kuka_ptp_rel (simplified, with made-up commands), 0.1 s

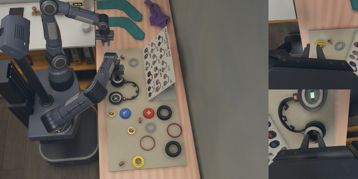R joints -25 56 30 88 -52 64 -3, 423 116 73, 13 -1 -99, -98 15 -13, 27. L joints 30 6 18 112 -25 60 -98, 363 331 143, 0 0 -100, 99 -14 0, 23. Torso joints 458. Base. Camera 441 -787 1706, 4 44 -90, 100 -8 1

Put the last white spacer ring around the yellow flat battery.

R: PTP_REL {A1 -0.51, A2 0.48, A3 -0.60, A4 0.13, A5 -0.49, A6 -0.07, A7 0.56}
R: GRIP(29.9)
